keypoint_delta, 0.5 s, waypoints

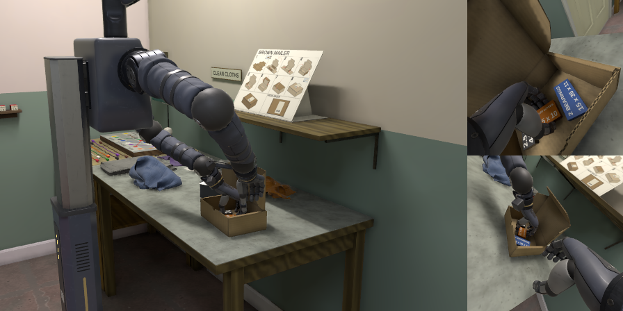R 41 498 1406, 4 98 17, 20 -17 96, 55, tips 15 11 125, 21 82 125, 4 82 125, -12 82 122, -27 84 109. L -2 633 1623, 0 100 0, -99 0 -13, 36, tips 15 -18 125, 21 -69 125, 4 -69 125, -12 -69 122, -27 -66 110. Base. Camera 651, 0 24 97, 100 0 0

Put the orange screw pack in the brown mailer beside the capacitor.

R500500500499501496501499504t500499500i500500500m500500500r500500500l500500500 L499500500495500500509499502t500504500i500496500m500496500r500496500l500496500 B500500500
